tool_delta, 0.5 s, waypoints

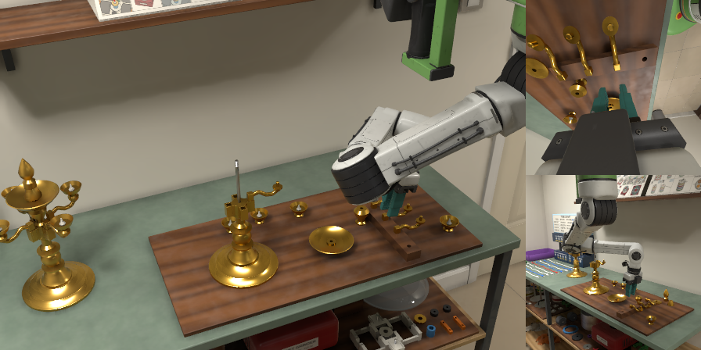R 291 923 1265, -19 98 -8, 36 0 -93, 23. Base. Camera 1035, -2 54 84, 100 4 0

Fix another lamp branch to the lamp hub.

R524514508500500500500 B500500500
